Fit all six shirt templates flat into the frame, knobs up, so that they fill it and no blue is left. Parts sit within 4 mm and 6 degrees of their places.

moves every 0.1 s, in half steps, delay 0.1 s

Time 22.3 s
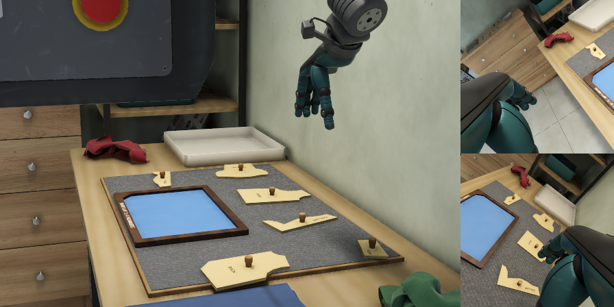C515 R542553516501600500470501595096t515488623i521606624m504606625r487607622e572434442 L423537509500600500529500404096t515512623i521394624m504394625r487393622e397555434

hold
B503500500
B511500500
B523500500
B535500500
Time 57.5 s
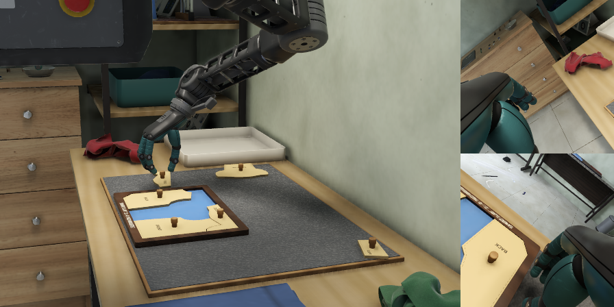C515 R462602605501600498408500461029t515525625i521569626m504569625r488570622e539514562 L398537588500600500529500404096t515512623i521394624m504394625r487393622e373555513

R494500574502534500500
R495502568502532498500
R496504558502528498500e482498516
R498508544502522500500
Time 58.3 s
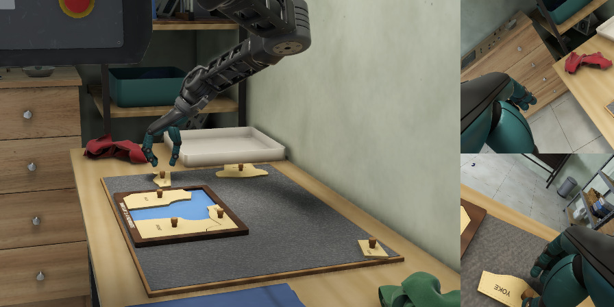C515 R461605627501600500400501494029t515525625i521569626m504569625r488570622e532516567 L398537588500600500529500404096t515512623i521394624m504394625r487393622e373555513

hold
hold
hold
R500518498
R500534498
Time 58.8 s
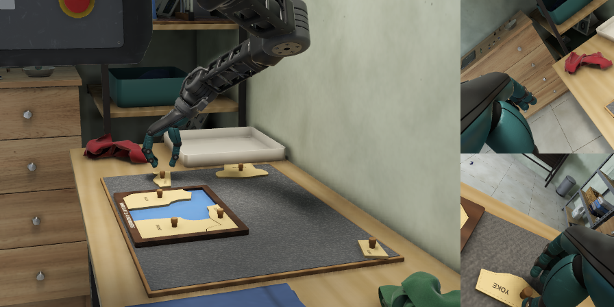C515 R461605627501600500400501495029t515525625i521569626m504569625r488570622e532517568 L398537588500600500529500404096t515512623i521394624m504394625r487393622e373555513

R500536498
R500526500
R500512502500500498500
R500504502
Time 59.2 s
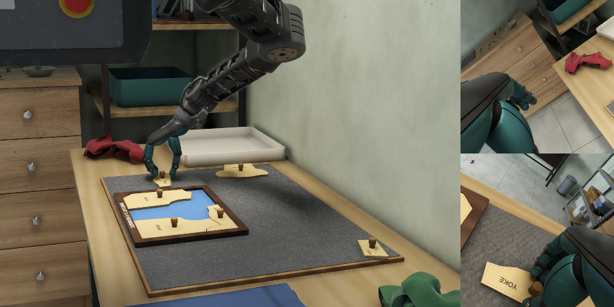C515 R461612627501600500400501495029t515525625i521569626m504569625r488570622e529520568 L398537588500600500529500404096t515512623i521394624m504394625r487393622e373555513

hold
hold
Rt500504500i500498500m500498500
Rt500506499i501496499m500496498
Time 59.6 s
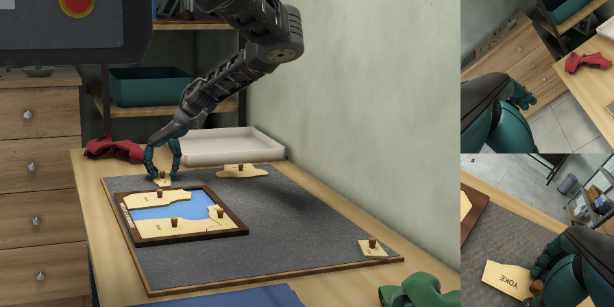C515 R461612627501600500400501494028t515525625i521569626m504569625r488570622e529520568 L398537588500600500529500404096t515512623i521394624m504394625r487393622e373555513

Rt500506499m500496499
Rt500506499i501496499m500496499
Rt500505500i500496499m500496499
Rt500505500i500496499
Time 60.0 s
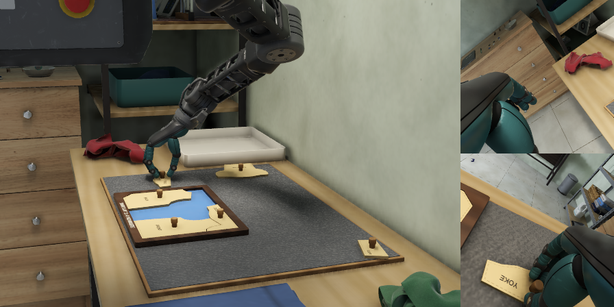C515 R461612627501600500400501494016t516533624i522564624m504564624r488570622e529520568 L398537588500600500529500404096t515512623i521394624m504394625r487393622e373555513

Rt501505500i500496499m500496499
Rt501506499i500496499m500496498
Rt501506499
Rt500507498i499496498m500496498
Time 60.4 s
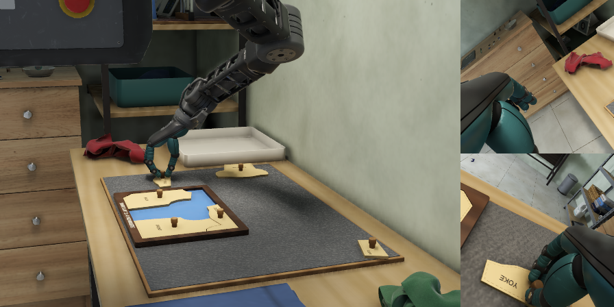C515 R461612627501600500400501494007t516537624i522560623m504560623r488570622e529520568 L398537588500600500529500404096t515512623i521394624m504394625r487393622e373555513

hold
Rt499507498i499497499
R500496500
R500486500
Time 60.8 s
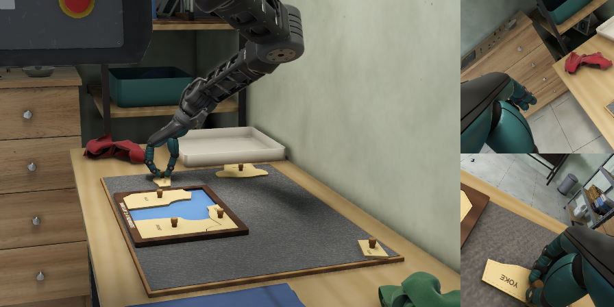C515 R461612627501600500400501494006t516538624i521559623m504559622r488570622e529520568 L398537588500600500529500404096t515512623i521394624m504394625r487393622e373555513

R500472500m500497499
R500458500
R500454500
R500468500
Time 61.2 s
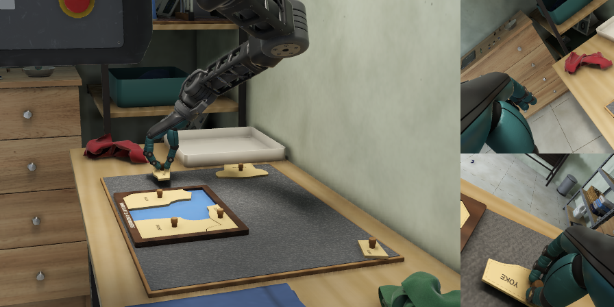C515 R461605627501600500400501495006t516539624i521559623m503559622r488570622e531517568 L398537588500600500529500404096t515512623i521394624m504394625r487393622e373555513

hold
R500500498
hold
hold
hold
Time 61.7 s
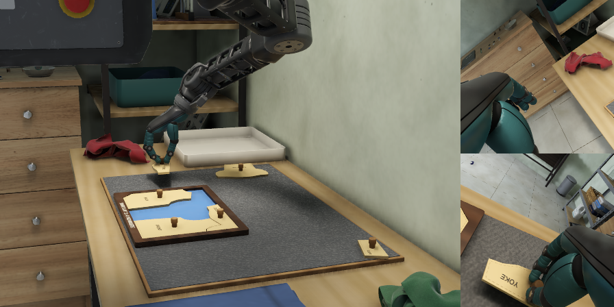C515 R461603627501600500400501495006t516539624i521559623m503559622r488570622e532515567 L398537588500600500529500404096t515512623i521394624m504394625r487393622e373555513

R507498489500498500500
R517496474500496500500
R533496455500492500500
R540498442498490500500
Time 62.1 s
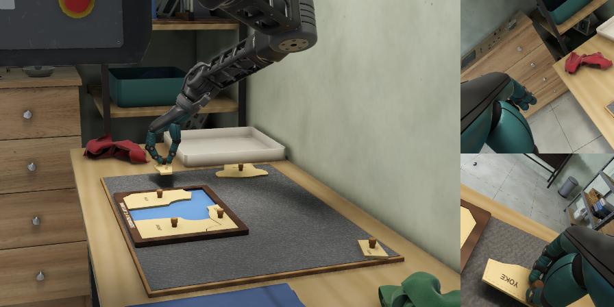C515 R463602623501600500400501492006t516539624i521559623m503559622r488570622e535514566 L398537588500600500529500404096t515512623i521394624m504394625r487393622e373555513

R548498428498488498500
R555500419500486498500
R559500414500486498500
R557500415498486498500
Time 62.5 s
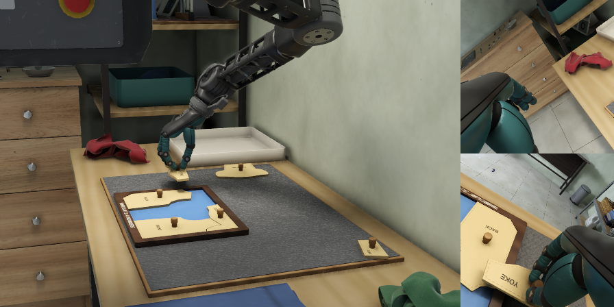C515 R474602608502600501401503483006t516539624i521559623m503559622r488570622e546510558 L398537588500600500529500404096t515512623i521394624m504394625r487393622e373555513

R550502425498488498500
R543506434498488498500
R533508449498490500500
R526510462498494500500
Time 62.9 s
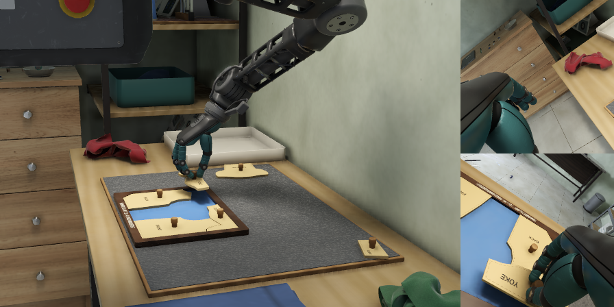C515 R484603592504600500403504474006t516539624i521559623m503559622r488570622e555504548 L398537588500600500529500404096t515512623i521394624m504394625r487393622e373555513

R516510478
R510510485500498500500
hold
hold
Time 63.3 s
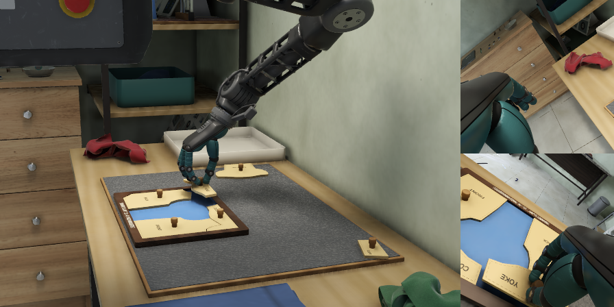C515 R488605587504600500404504472006t516539624i521559623m503559622r488570622e557502545 L398537588500600500529500404096t515512623i521394624m504394625r487393622e373555513

R500500500
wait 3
R500512500
R500522500
R500524500
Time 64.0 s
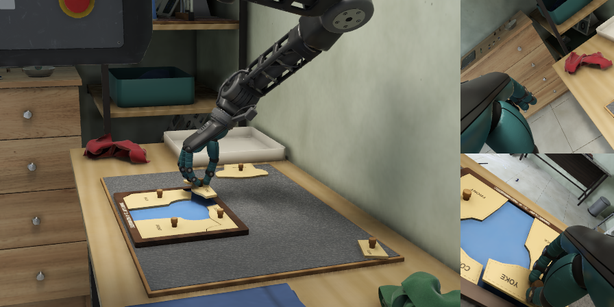C515 R488605587504600500404504472006t516539624i521559623m503559622r488570622e556502546 L398537588500600500529500404096t515512623i521394624m504394625r487393622e373555513

R500518500
R500512500
R500510500500498500500
R502508502
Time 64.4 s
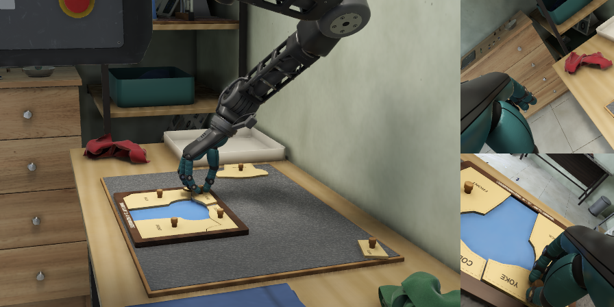C515 R487609587504600500404504472005t516539624i521560623m503560623r488570622e555505547 L398537588500600500529500404096t515512623i521394624m504394625r487393622e373555513

R504506504
Rt500503499i500497499
R502508502
hold
Rt498502500
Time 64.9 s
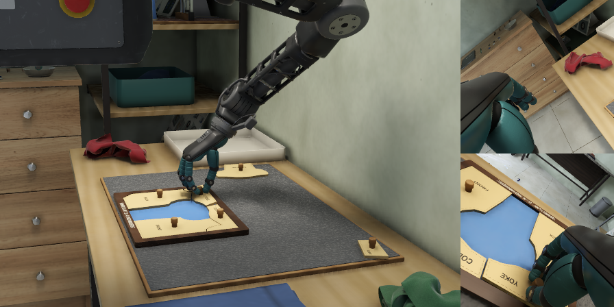C515 R488610588504600500404504471005t517540623i522561624m503560623r488570622e555505547 L398537588500600500529500404096t515512623i521394624m504394625r487393622e373555513

hold
Rt499501500i499497499
hold
R498504500500498500500
R496500500500496502500
R498502502497498508500
R504506502495500514500
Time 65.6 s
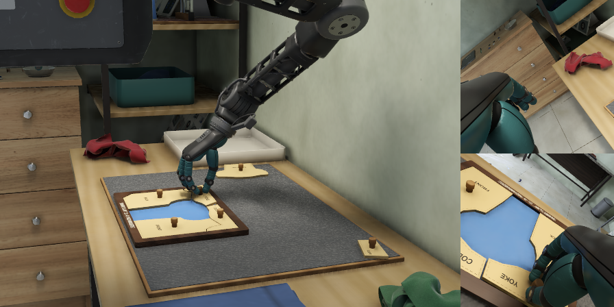C515 R487610587504600500405503470006t516539624i521560623m503559623r488570622e555505547 L398537588500600500529500404096t515512623i521394624m504394625r487393622e373556513

R506508503497500512500
R506508503
R504510502500500502500m500497499
R504512502
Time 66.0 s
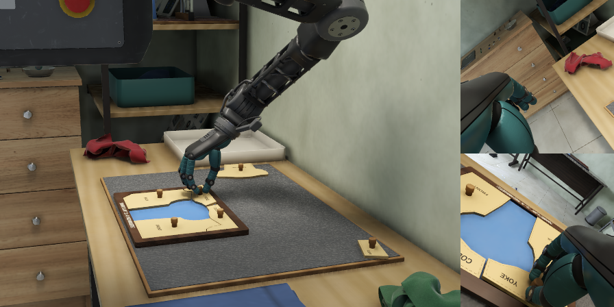C515 R488610588497600497405496470006t517540624i521562624m503560623r488570622e555506547 L398537588500600500529500404096t515512623i521394624m504394625r487393622e373555513

Rt499500500
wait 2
R502504500
R502498500500500500500
R500498500500498500500
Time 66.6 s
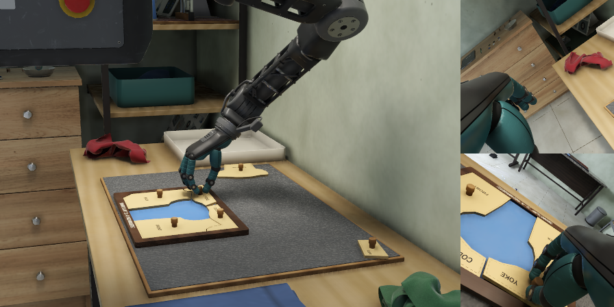C515 R488610588497600497405496469006t517540623i522563624m503560623r488570622e555506547 L398537588500600500529500404096t515512623i521394624m504394625r487393622e373556513

R498500500500496500500t500501500m500499500
Ri500498499
Rt500503499
hold
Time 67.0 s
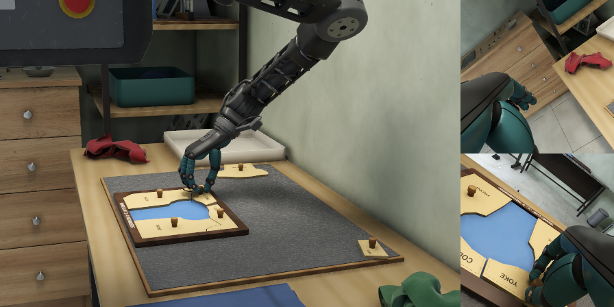C515 R488610588497600497405496468006t517539624i521561624m503559623r488570622e554506547 L398537588500600500529500404096t515512623i521394624m504394625r487393622e373555513

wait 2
R498500500500498500500
R496498500500496500500
hold
R498500500
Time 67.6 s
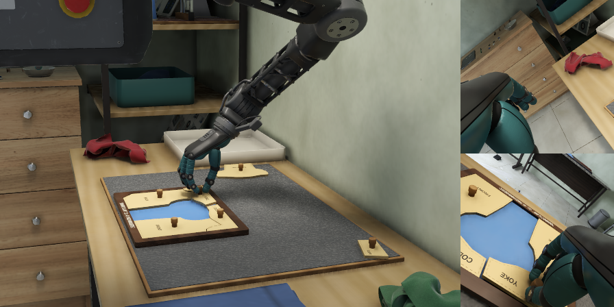C515 R487610588497600497406496466006t517539624i522561623m503559623r487570622e554506548 L398537588500600500529500404096t515512623i521394624m504394625r487393622e373555513

hold
hold
hold
R504504500499500510500
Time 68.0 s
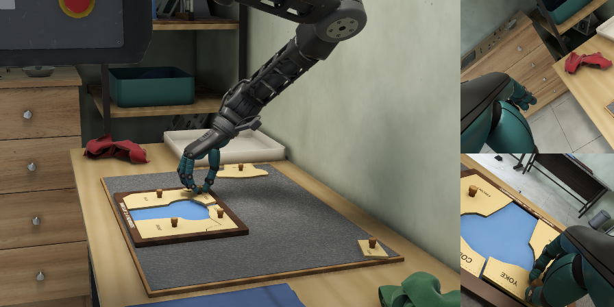C515 R487610588497600497406496466006t517539624i522561623m503559623r488570622e554507548 L398537588500600500529500404096t515512623i521394624m504394625r487393622e373555513

R508506501498500518500
R506506501
R502504500
R502504502
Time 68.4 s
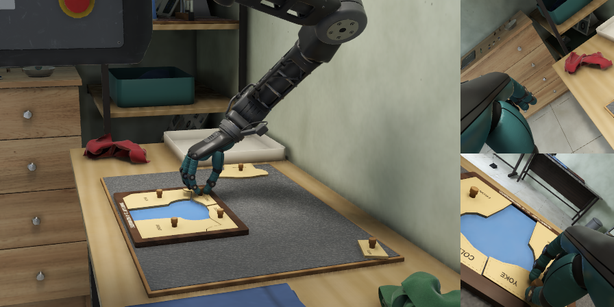C515 R488610588489599496407488466006t517539624i522561623m503559623r488570622e554508547 L398537588500600500529500404096t515512623i521394624m504394625r487393622e373555513

R504504502
hold
R502502502
Rt500502499
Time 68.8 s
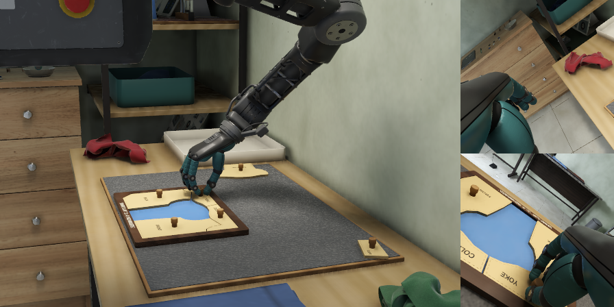C515 R488611588489599496407488466006t517539624i522562623m503559623r487570622e554508547 L398537588500600500529500404096t515512623i521394624m504394625r487393622e373555513

Rt499501500m500498499
Rm500499499
Rt500501500i500499500m500499500
Rt500499500i500501500m500501500r500501500
Rt500496500i500503500m500503500r500504500
R500498500t500494500i500505500m500506500r500506500
R500482500t499486500i500510501m500509501r500503500
R500464502t498486501i499508502m501506502r500497500
R505460511500504500500t498492501i499502502r500495500
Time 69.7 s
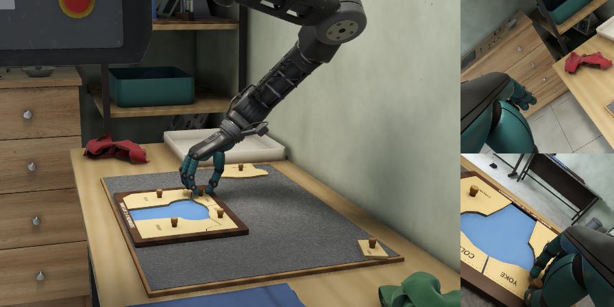C515 R488610588489599496407488466019t517533624i522568624m503565623r487575622e554507547 L398537588500600500529500404096t515512623i521394624m504394625r487393622e373556513

R510466523500510500500i499496500m501501501
R516478540498516500500i500496500
R522486557498522498500
R527494573498530496500
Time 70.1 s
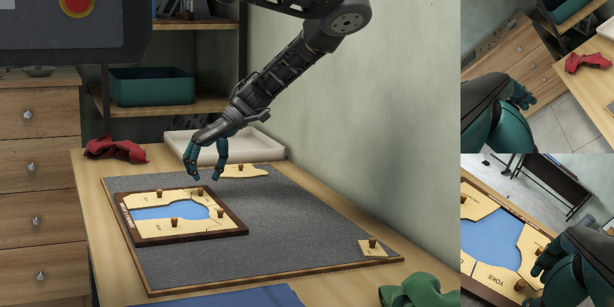C515 R490603593489599496405489472029t515525625i521569625m504569625r487570622e556504546 L398537588500600500529500404096t515512623i521394624m504394625r487393622e373555513

R532498582499534494500
R534500584499534494500
R533500586499536494500
R533500586501536494500e481506524
